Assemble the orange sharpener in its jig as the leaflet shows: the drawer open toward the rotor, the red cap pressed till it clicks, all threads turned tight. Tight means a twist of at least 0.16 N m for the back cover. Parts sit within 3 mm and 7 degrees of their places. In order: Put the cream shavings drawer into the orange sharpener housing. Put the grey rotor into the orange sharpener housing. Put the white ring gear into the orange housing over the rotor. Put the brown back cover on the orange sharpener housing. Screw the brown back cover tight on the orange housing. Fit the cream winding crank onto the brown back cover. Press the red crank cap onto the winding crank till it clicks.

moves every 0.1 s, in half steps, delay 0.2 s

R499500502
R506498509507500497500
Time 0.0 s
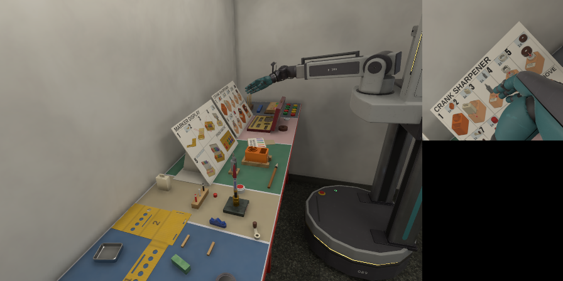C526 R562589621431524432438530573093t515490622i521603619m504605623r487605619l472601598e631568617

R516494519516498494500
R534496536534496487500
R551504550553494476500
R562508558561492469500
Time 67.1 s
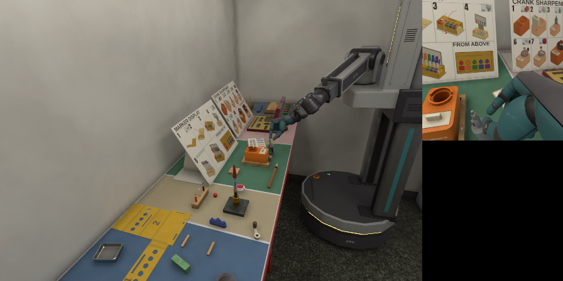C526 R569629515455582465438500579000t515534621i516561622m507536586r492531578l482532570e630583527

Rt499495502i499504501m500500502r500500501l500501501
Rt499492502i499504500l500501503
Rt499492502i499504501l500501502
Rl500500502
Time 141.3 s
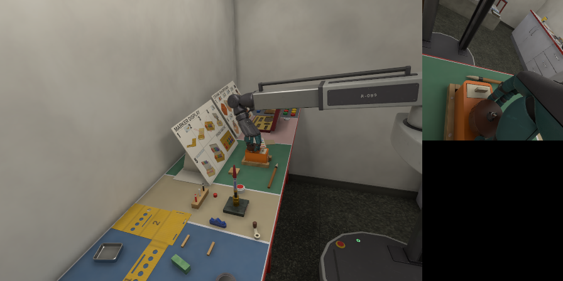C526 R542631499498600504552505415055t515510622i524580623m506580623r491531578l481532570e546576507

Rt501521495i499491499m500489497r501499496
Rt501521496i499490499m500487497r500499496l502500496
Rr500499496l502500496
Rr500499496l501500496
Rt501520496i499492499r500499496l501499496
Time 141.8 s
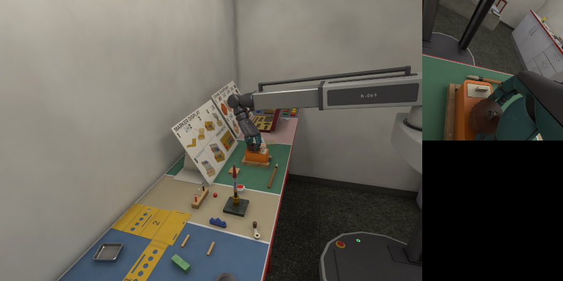C526 R542631499498600504552505415050t515514622i524579623m506579623r492530574l483531565e546576507

R499500502500502500500r500499496l500499496
R499500502500526500500t501521495i499491499r500499496
R499500502500560500500r500499496l500500498
R500500500500590500500r500500496
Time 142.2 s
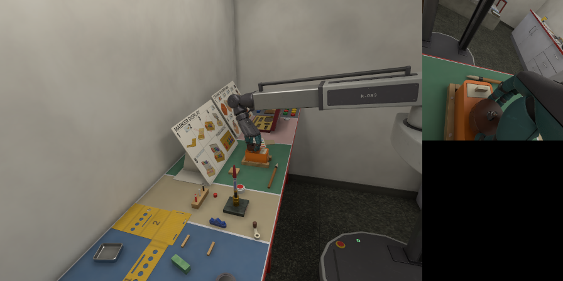C526 R541631499498600504550505413049t515514622i524579623m506578623r492528569l483530560e548576508

R500500500500608500500
R499500502499620502500l500501499
R499500502500622503500
R499500502500622503500r500500497
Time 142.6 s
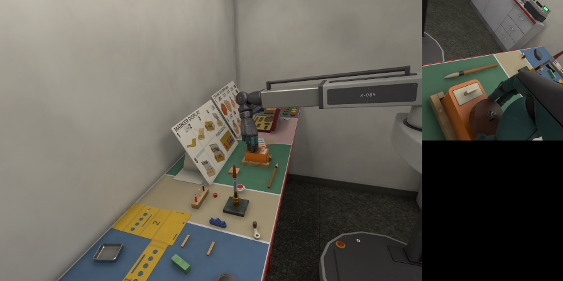C526 R541631500502600506485506401049t514515622i524579623m506578623r492528566l483530558e564575511

R499500502499622502500
R499500502499620502500
R499500502502620501500
R500500503502616501500
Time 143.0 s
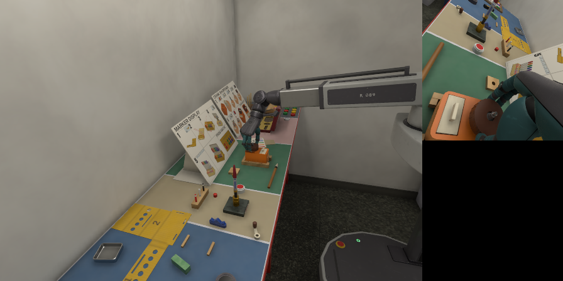C526 R541631500506600502414506450049t514515622i524579623m506578623r492528564l483531557e582575500

R500500500503612502500
R500500500503608502500
R500500500502606501500
R500500500500608500500
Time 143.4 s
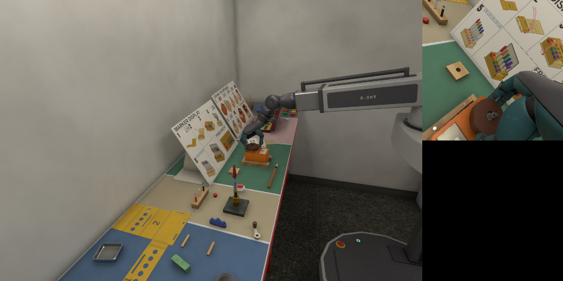C526 R542631500506600498405506530049t514515622i524579623m506579623r492528564l483531556e587575482

R500500500501614498500
R500500500502618497500
R500500500502620497500
R500500500501622498500
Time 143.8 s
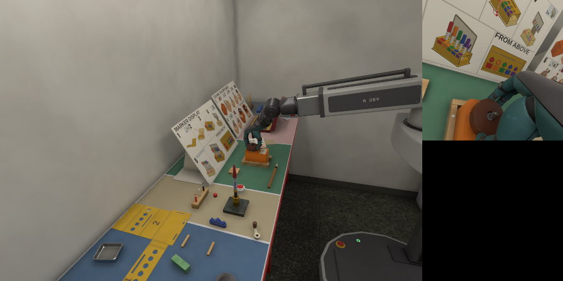C526 R542631500502600494456507590049t514515622i524579623m506579623r492528564l483531556e577575470

R500500500501622498500
R500500500501620498500t503520496m500486497r499501499
R500500500500620497500
R500500500498622496500
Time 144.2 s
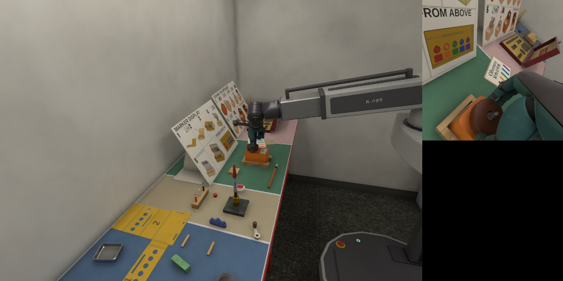C526 R542631500496600495541506591049t514515622i524579623m506579623r492528564l483531556e557575469

R498500499497620498500
R498500499498600499500
R499500502498556496500
hold
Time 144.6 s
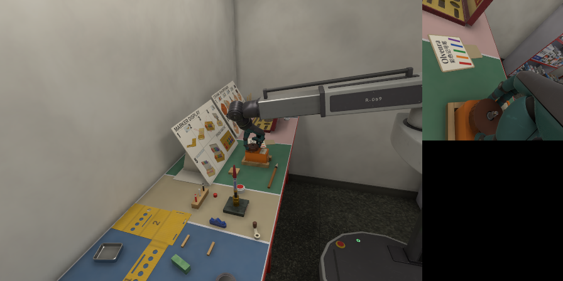C526 R542631500494600499596506527049t516515622i524579623m506578623r492529564l483531556e542576482

R499500502498502499500
hold
Rt501513498i499494500m500492498r500500499
R500500500500498500500t500502500i500499500m500499500r500500499
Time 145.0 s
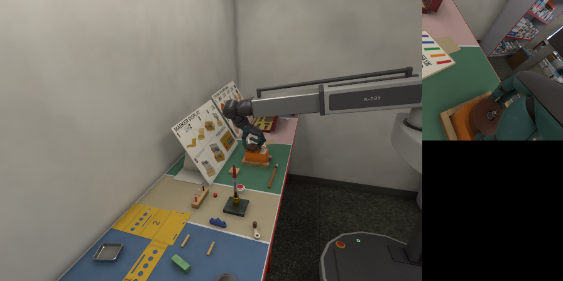C526 R542631500495600499599505513050t516514622i524579623m506578623r492529564l483531556e540576484

Rt500499500i500501500m500501500r499500500
R499500502500496500500r499500500
R499500502500486500500t500499500i500501500m500501500r500501500
R500498503500460500500i500501500m500501500r500500499
R500494503500432500500t500496500i500504500m500504500r500500499
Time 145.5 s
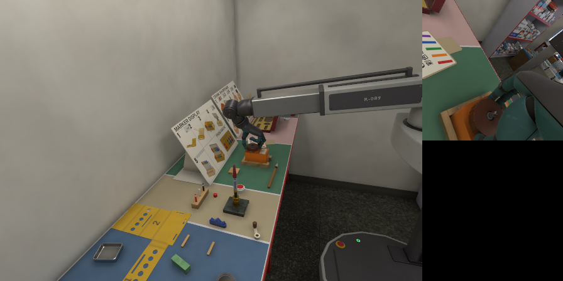C526 R542631500495600499598505518053t516513622i524581623m506580623r492529565l483531557e541576483

R499492502500406500500t499494499i500506500m500506500r500500504l500500502
R499492502502392501500t499496499r500501507l500499506
R499496502502386501500t499499500r500501505l500501510
R499498502502386501500r500502508l500501507
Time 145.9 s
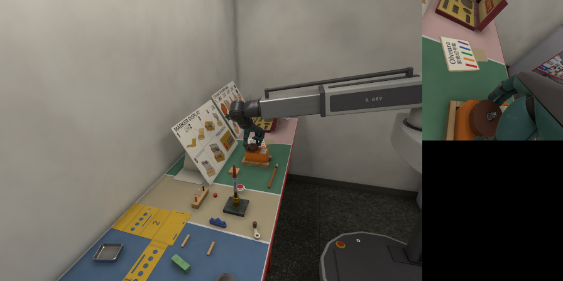C526 R542630500497600496570506572064t516507622i524586623m506586623r492529568l482531559e550575472

R499500502502384501500t500501500r499502507
R499500502502386501500t500501500r499501504l500501502
R499500502502386501500r500501502l500501505
R499500502500386503500r500500501
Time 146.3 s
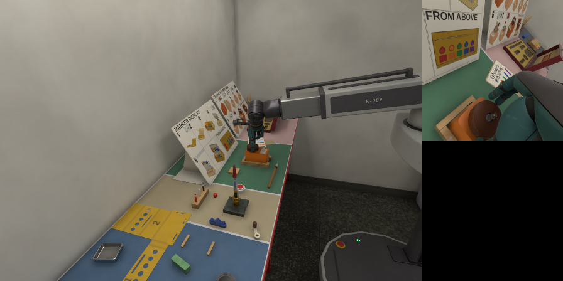C526 R542630500501600494493506600064t515508622i524587623m506586623r491531577l482532566e570574468

R500500500500390503500r500500501
R499498502500392503500
R499498502499392502500
R499498502499390502500
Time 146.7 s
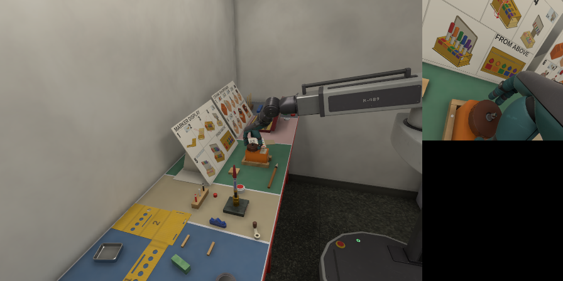C526 R542630500506600497423506564063t515509622i524587623m506586623r491531578l482532570e584574476

R497500500499388502500
R497500500498388503500
R497500500496386502500
R497500500497386500500
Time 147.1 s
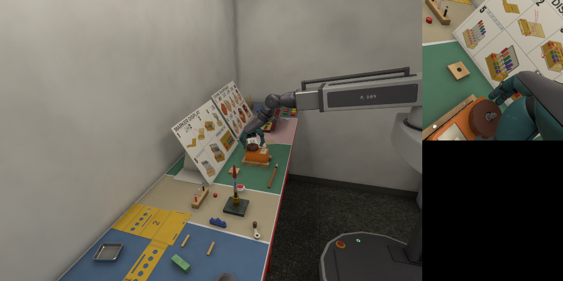C526 R542630500506600502401506488063t515509622i524587623m506586623r491531578l482532570e586574493

R497500500497386500500
R500500500498384499500
R500500500497386498500
R500500500497386498500
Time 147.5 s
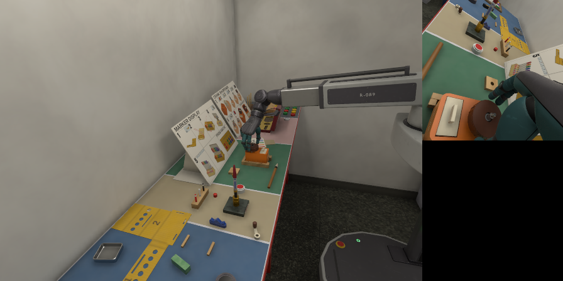C526 R542630500502600506443506418063t515509622i524587623m506586623r491531578l482532570e573574507

R500504500500384497500
R500506500500390497500
R500506500500406497500
R498504499500428497500
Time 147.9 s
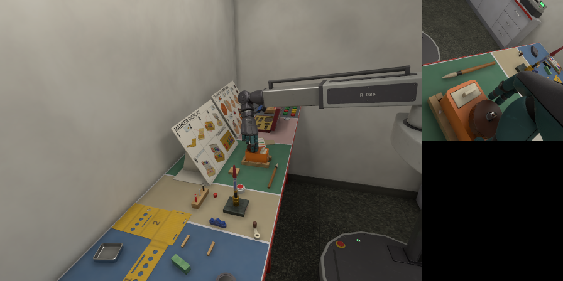C526 R542631500498600506520506402063t515509622i524587623m506586623r491531578l482532570e554575510

R500502500500460497500
R499502502500486497500
R499500502
hold
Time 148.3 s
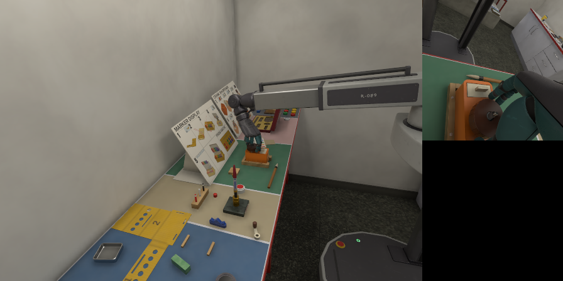C526 R542631500497600504552505415063t515509622i524587623m506586623r491531578l482532570e547576507

Rt500502500i500496500m500498500
Rt500505500i500493500m500495500
Rm500495500
Ri500495500m500495500
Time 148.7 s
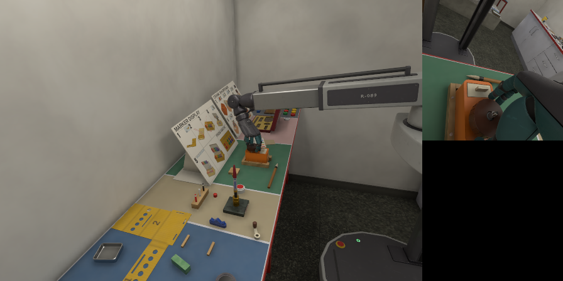C526 R542631500498600505552505415059t515510622i524583623m506584623r491531578l482532570e546576507

Rt500502500m500496500
Rt500501500i499497500m500498500
Rt501510499i499493500m500495499r500499496l501500498
Rt501518497i499489500m500491498l501499496
Rt501520496i499489499m500490498r500499496l502499496
Rt501522495i499486498m500488497r500499496l502499496
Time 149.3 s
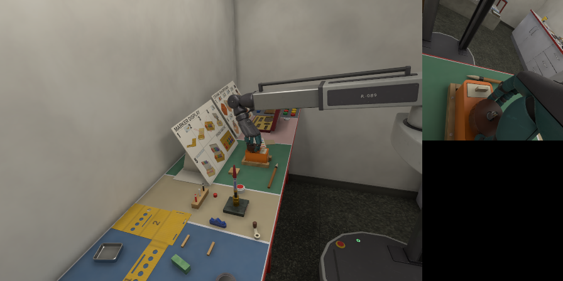C526 R542631500498600505552505415051t515514622i524579623m506579623r491531577l482532569e546576507

Rr500499496l501500496
Rt501520496i499487499m500489498r500499496l501499496
Rt501519496i498488499m500490498r500499496l501499496
R500500500500508500500r500499496l501500496
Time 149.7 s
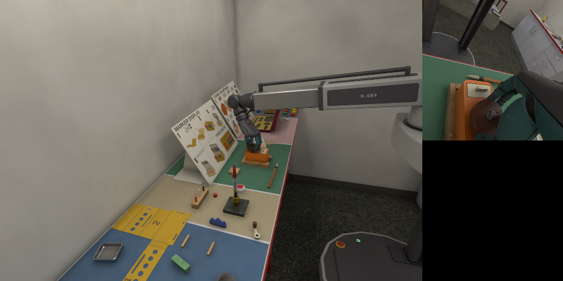C526 R542631500498600504552505414049t515514622i524578623m506578623r492530572l483531562e546576507

R499500502500536500500t501521496i498487499m500489498r500499496
R499502502500568500500t502522495r500499496
R499502502500596500500r500500496l500500499
R499502502499614502500r500500496
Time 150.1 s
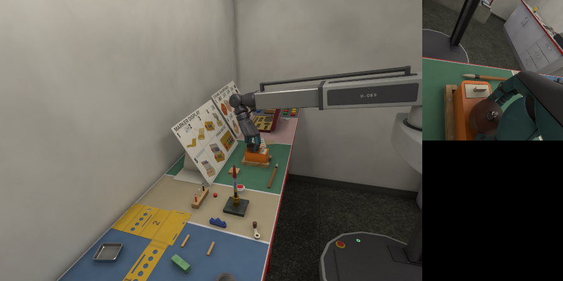C526 R542631500499600505529505404049t514514622i524578623m506578623r492528568l484531558e551576510

R499502502499620502500t504522495
R499500502500622503500
R499502502502620501500
R500502503502622501500
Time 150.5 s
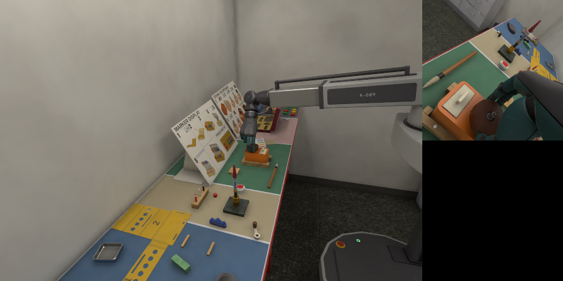C526 R541631500504600505448506415049t515515622i524578623m506579623r492528566l483531557e571576509

R500502503500622503500
R500502503500620503500
R500502503502616501500
R500502503502610501500
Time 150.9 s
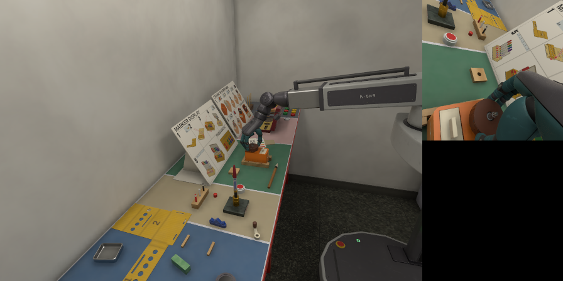C526 R541632500506600500401506487049t515515622i524578623m506579623r492528566l483531557e585575494

R502502501502608501500
R500502500502606501500
R500502500501610498500
R500502500501614498500
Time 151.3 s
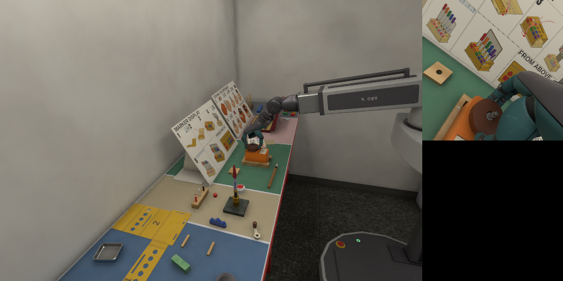C526 R542632500504600496421506561049t516515622i524578623m506578623r492528566l483531557e586575478

R500502500501620498500
R500502500501622498500
R500502500501622498500
R500502500500620497500
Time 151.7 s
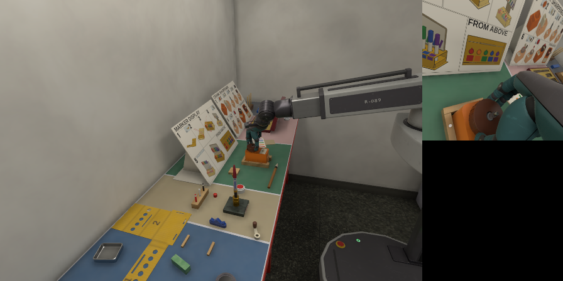C526 R542632500499600494495506600049t515515622i524578623m506578623r492528566l483531557e571575468

R500502500500622497500
R498502499498622496500
R498502499498620496500
R498502499497620498500
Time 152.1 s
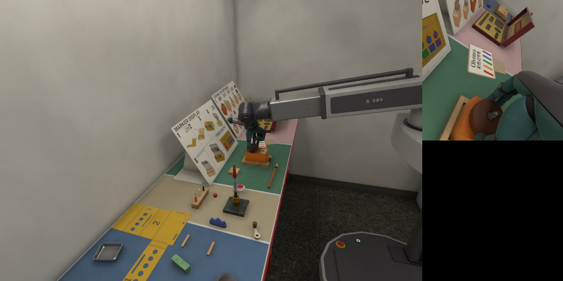C526 R542632500495600497573506568049t515515622i524578623m506578623r492528566l483531557e550576472

R499502502498590499500
R499502502498542499500
hold
hold
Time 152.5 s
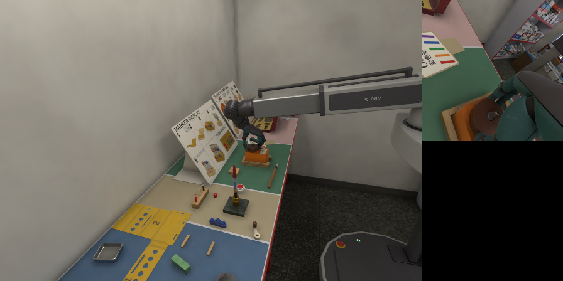C526 R542632500495600500599505513049t515515622i524578623m506579623r492528566l483531557e541576484

Rt502520496
R499502502498498499500t501510499i499494500m500495499r500500499
Rt501500500i500501500m500501500r500501500l501500500
R499502502500496500500t500499500r499500500l500500499
R499500502500490500500i500501500m500501500r500500499l499500500
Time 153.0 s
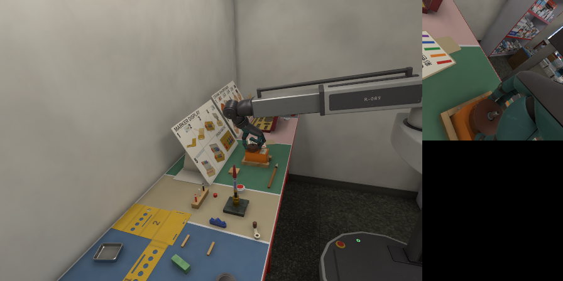C526 R542632500495600499599505513050t515514622i524579623m506579623r492528566l483531557e540576484

R500498503500468500500t500499500l500500501
R500496503500438500500t500499500i500501500m500501500l500500501
R499494502500410500500t499495500i500505500m500505500r500500501l501500502
R500492500500392500500t499494499i500507500m500506500r500501506l500501505
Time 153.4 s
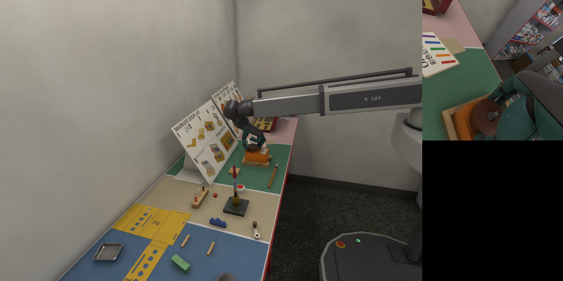C526 R542632500495600498596505529054t516512622i524580623m506581623r492528566l483531557e543576479

R499494502502384501500t499496500r500501506l500499507
R499498502502382501500t500500499l499501509
R499498502502382501500t500502500r500501503l499500504
R500498500502384501500i500499500r499501503l500501503
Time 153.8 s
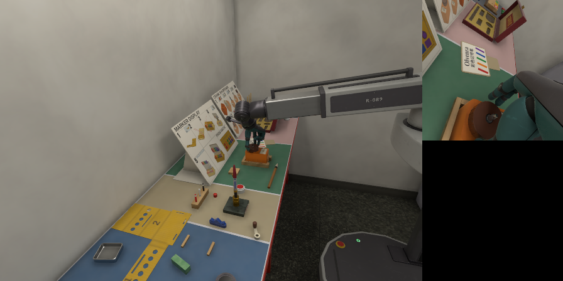C526 R542630500498600495548506588065t515507622i524587623m506586623r492529571l483530562e559575469

R498500499502382501500r499501503l500501502
R497500500500382503500r500501503l500501502
R499500502500386503500r500501503l500501502
R499498502500392503500l500501502
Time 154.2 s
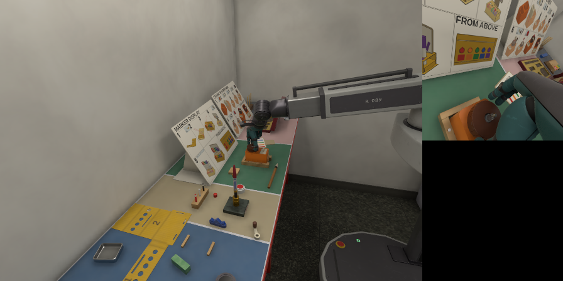C526 R542630500503600495465506594063t515508622i524586623m506586623r491530575l482531566e578574471

R499498502500394503500l500501504
R499500502499394502500
R499500502499390502500l500500501
R497500500499386502500l500500501
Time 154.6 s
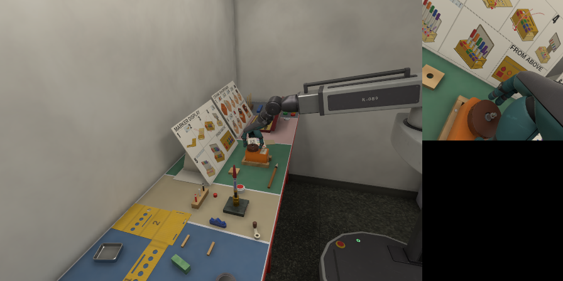C526 R542630500506600498409506541063t515509622i524586623m506586623r491531578l482532570e587574483

R497498500497384500500
R497498500497384500500
R497500500497382500500
R498502499496384499500
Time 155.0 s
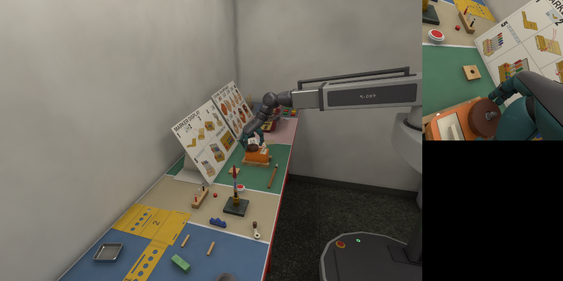C526 R542630500506600504408507460063t515509622i524586623m506586623r491531578l482532570e581574501

R500502500497382498500
R500504500498382499500
R500506500498394499500
R500506500500412497500
